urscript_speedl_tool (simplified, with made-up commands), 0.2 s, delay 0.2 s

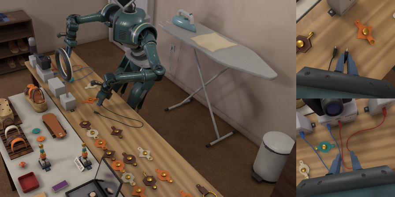R -521 1081 1980, -24 96 -16, -56 0 83, 29. L -236 1159 1522, -32 94 12, 38 1 92, 10. Base. Camera 1211, 3 59 81, 100 -5 0

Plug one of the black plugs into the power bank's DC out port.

right: speedl(in_tool([0.000, 0.000, 0.000, 0.00, 0.00, 0.00]), a=5)
right: rq_move(188)
left: speedl(in_tool([0.167, 0.048, -0.111, 0.18, -0.01, -0.46]), a=5)
left: rq_move(255)
set_base([0.000, 0.000, 0.00])
